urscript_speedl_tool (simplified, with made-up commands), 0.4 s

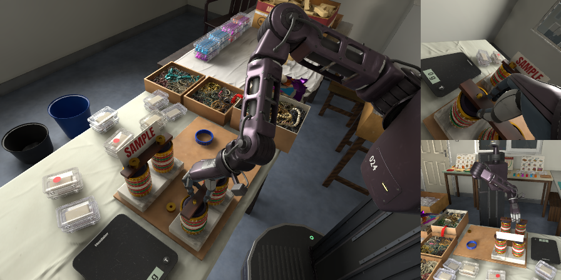R 15 530 306, -2 99 -15, -95 2 30, 25, tips 17 24 106, 17 57 107, 3 65 105, -10 50 101, -23 68 92. Base. Camera 693, 6 73 68, 100 -8 0

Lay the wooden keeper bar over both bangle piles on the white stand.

speedl(in_tool([-0.001, 0.001, 0.004, 0.00, 0.00, 0.00]), a=5)
rq_move(223)
set_thumb([-0.009, -0.057, 0.020])
set_index([0.000, 0.008, 0.003])
set_middle([0.000, 0.000, 0.000])
set_ring([-0.002, 0.025, 0.014])
set_little([0.000, 0.000, 0.000])
set_base([0.000, 0.000, 0.000])
